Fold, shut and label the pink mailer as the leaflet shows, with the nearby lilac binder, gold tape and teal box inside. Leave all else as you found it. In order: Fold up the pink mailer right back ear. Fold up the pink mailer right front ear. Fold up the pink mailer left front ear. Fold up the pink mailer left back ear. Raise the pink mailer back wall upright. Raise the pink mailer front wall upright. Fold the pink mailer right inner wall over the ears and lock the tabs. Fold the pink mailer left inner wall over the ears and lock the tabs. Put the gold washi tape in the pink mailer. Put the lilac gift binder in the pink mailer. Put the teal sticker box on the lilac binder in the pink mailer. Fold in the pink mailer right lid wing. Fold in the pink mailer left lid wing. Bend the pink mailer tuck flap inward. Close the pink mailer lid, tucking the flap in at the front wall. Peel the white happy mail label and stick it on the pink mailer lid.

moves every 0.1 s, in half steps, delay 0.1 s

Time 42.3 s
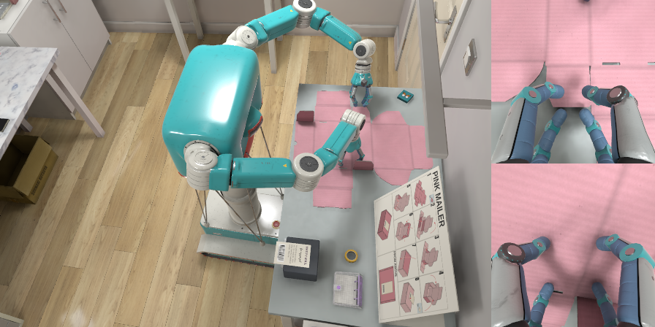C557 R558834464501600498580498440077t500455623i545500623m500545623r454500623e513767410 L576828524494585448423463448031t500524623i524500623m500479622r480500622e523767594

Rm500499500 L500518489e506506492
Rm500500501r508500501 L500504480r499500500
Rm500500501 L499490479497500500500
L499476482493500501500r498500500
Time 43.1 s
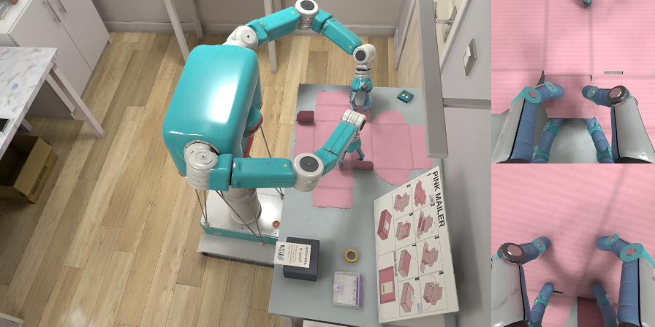C557 R558834464500600498580499440077t500455623i545500623m500546623r454500623e513767410 L575827518494585448423463448034t500524623i524500623m500476623r476500623e525767592

L496468448
L495476441
L495490438r501500500
L495502438
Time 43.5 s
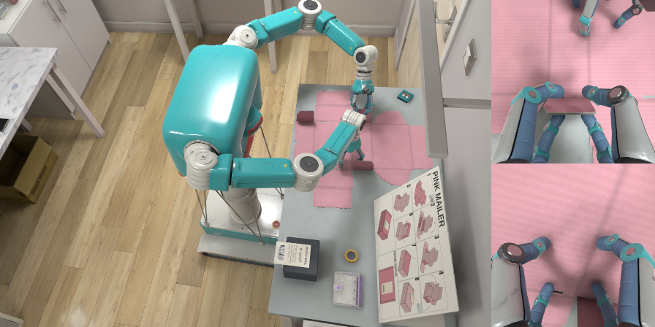C557 R558834464501600498580498440077t500455623i545500623m500545623r454500623e513767410 L574821508494585448423463448034t500524623i524500623m500476623r476500623e528765587

Ri500500501r510500501 L496516442
Rm500499500 L496526448
L497534460
L499534470
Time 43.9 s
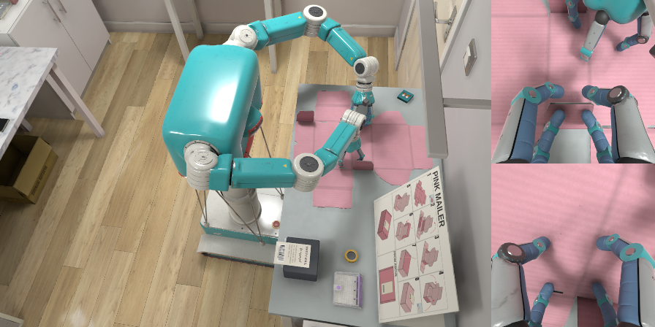C557 R558834464501600498580498440077t500455623i545500623m500545623r454500623e513767410 L572823495494585448423463448034t500524623i524500623m500476623r476500623e532767580

L500530483
L501524490
Rm500498501r511500501 L500516494
hold
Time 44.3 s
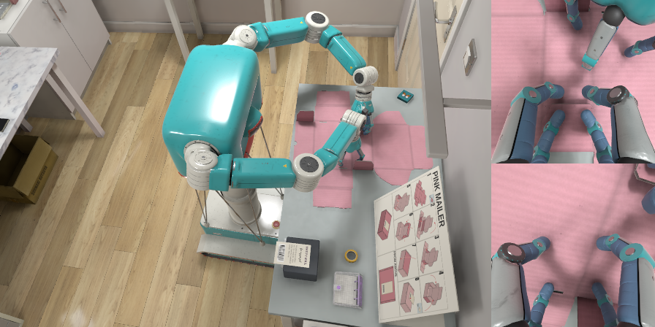C557 R558834464500600499580499440077t500455623i545500623m500545623r454500623e513767410 L572830491494585448423463448034t500524623i524500623m500476623r477500623e533771576

hold
Rm500498500r511500500
hold
Rr512500500 L503500500
L503498500
L504490504506500500500r499500500
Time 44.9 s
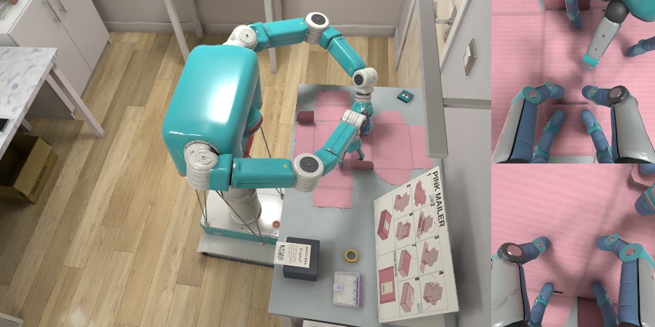C557 R558834464501600499580499440077t500455623i545500623m500545623r454500623e513767410 L572831490494585448423463448034t500524623i524500623m500476623r477500623e533772575

L504480510513500499500
L506468520516500499500
Rr512500500 L506460531516500499500
Ri499500500 L507460544510500499500
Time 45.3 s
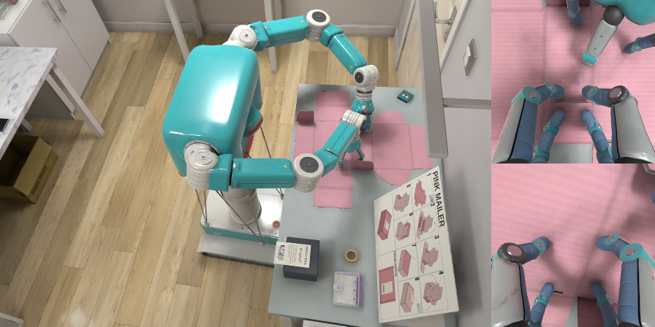C557 R558834464500600499580499440077t500455623i545500623m500545623r454500623e513767409 L573826494495589455423468445034t500524623i524500623m500476623r476500623e534765576

Rr513500500 L508466554t500502500i502500500m500498500r498500500
R499508499 L507468555t500503500i503500500m500497500r497500500
R497488500m500497501 L507462552
R483478503503492500500 L506462537508502503500
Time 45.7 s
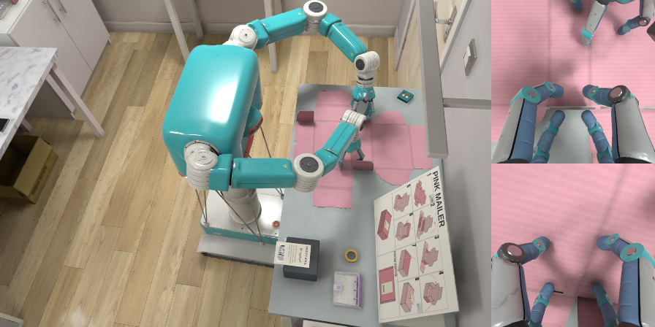C557 R558834464500600499580499440076t500455623i546500623m500545623r457500623e513767409 L574819503496591458423470444037t500525623i525500623m500475623r475500623e532761582

R463474508503480500500m500500501r498500500 L500470517518504507500
R450484510503472500500m500502500r491500500 L499486501525504511500
R448496513501470499500r490500500 L500498497531502514500
R453504513500474500500 L500502494532504513500
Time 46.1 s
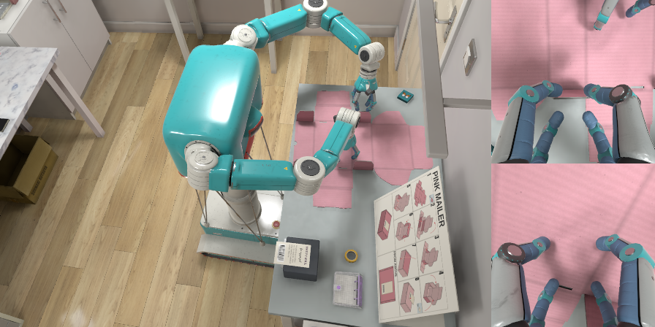C557 R551830466500600500587500450075t500455623i545500623m500544624r462500623e513765405 L575813509490594468423473442040t500527623i527500623m500474623r473500623e534757581

R460508511500478500500r496500500 L499502496532504513500
R473514507500484500500 L499502496534504514500
R484520504500490500500 L499504496532504513500
R493524501 L500502497523502509500
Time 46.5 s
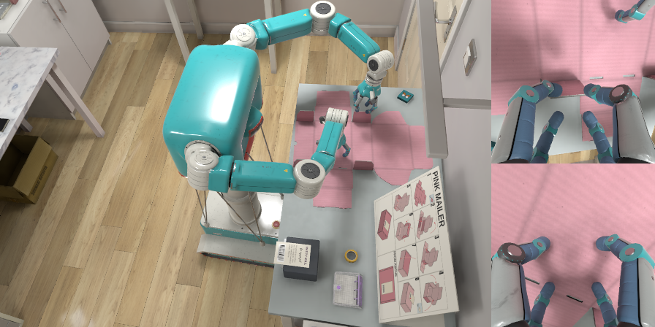C557 R544833468500600500594500466076t500455623i545500623m500545624r456500623e513766403 L574814508480598492424479438040t500527623i527500623m500473623r473500623e539754567

R496524501
R496528501
L500500500
hold
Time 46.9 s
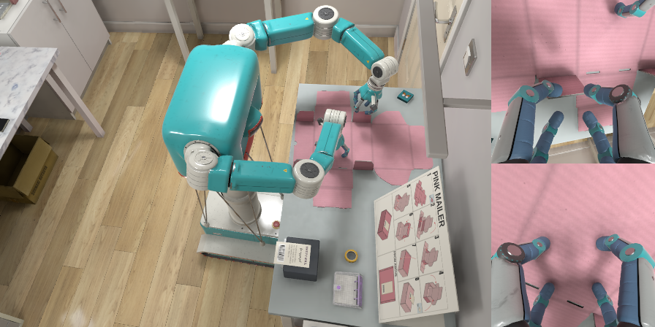C557 R543834468501600499594499467077t500455623i545500623m500545623r455500622e513767404 L574815508476597502424483437040t500527623i527500623m500473623r473500623e541754561

Rr500500502
Ri501500500m500499501 Lt500498500i498500500m500501500r502500500
L500506500t500495500i495500500m500505500r505500500
L499516499t500495500i495500500
L496528499t500495500i495500500m500505500r505500500
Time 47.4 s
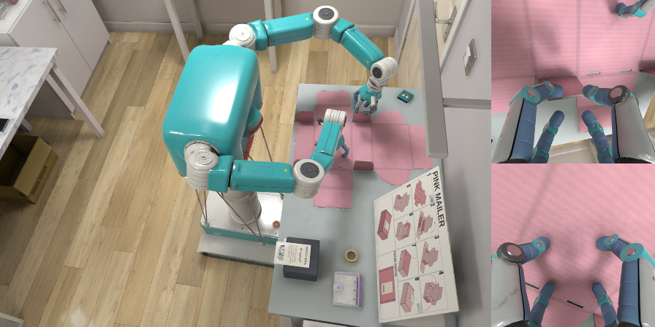C557 R543834468501600499594499467077t500455623i545500623m500545623r455500622e513767404 L574816508476597502424483437034t500524623i524500623m500476623r476500623e541754561

Ri501500501 L493538499t500495500i495500500m500505500r505500500
Rr499500503 L493536499t500495500i495500500m500505500r505500500e501512496
L496530499t500495500i494500500m500505500r505500500
L499516499t500495500i494500500m500505500r505500500
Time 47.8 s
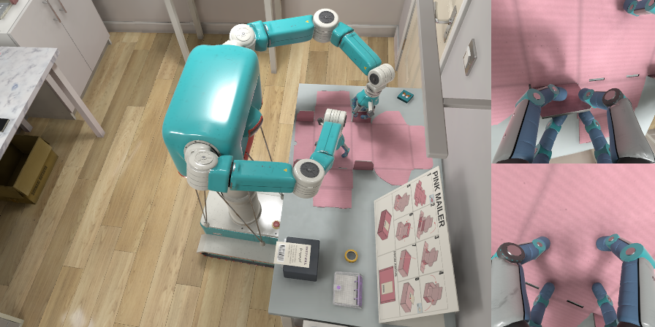C557 R543834468501600499594499467077t500455623i545500623m500545623r455500623e513767404 L572823508476597502424483437023t500518623i519500623m500481623r481500623e541757561

L500508500t500495500i494500500m500505500r505500500
Rt500500499 Lt500495500i494500500m500505500r505500500
Rm500499501 Lt500495500i494500500m500505500r506500500
Lt500495500i494500500m500505500r506500500
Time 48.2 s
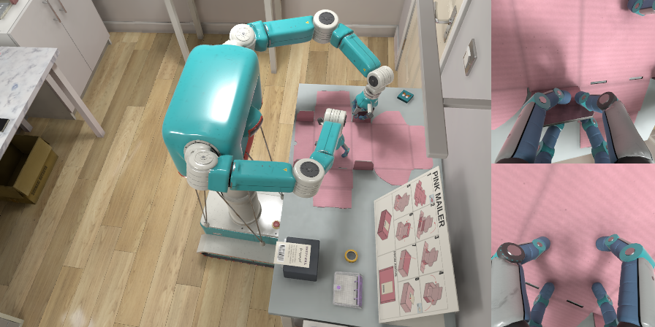C557 R543834468501600498594498467077t500455623i544500623m500545623r455500623e513766405 L572825507476597502424483437012t500512623i512500624m500486623r487500624e541758561

Rm500498501 Lt500495500i494500500m500506500r506500500
Rt500500501i502500501 Lt500499499i493500499m500506499r501500499
Lt500494496i490500494m500509495r510500494
Lt500486491i480500486m500519487r521500486
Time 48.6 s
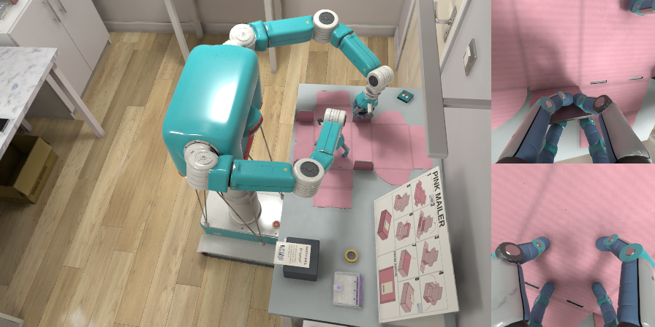C557 R543834468501600498594498467077t500455623i544500623m500545623r455500623e513766405 L572825507476597502424483437006t500509624i508500625m500490624r489500624e541758561

Lt500480487i472500477m500527479r528500479
L496496501500500489500
L487492501497500475500
L480490503496500467500r526500481
